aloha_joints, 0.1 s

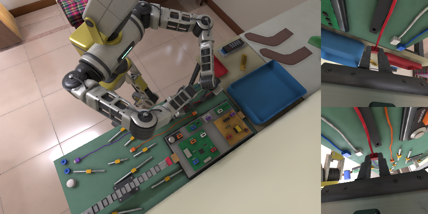R joints 96 5 -116 86 -73 101 23, 364 -91 843, -28 -54 -80, 82 -56 9, 18. L joints 84 30 -100 89 -127 97 -49, 536 228 842, 30 53 -79, -92 39 -9, 18. Torso joints 353. Base. Camera 451 -326 1631, -16 33 -93, 86 50 3
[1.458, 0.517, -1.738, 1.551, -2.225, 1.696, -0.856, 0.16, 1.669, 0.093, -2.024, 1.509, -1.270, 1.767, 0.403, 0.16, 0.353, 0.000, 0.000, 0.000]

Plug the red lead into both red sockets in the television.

[1.477, 0.520, -1.620, 1.496, -2.135, 1.669, -0.779, 0.00, 1.755, 0.153, -1.989, 1.546, -1.295, 1.714, 0.549, 0.00, 0.353, 0.000, 0.000, 0.000]
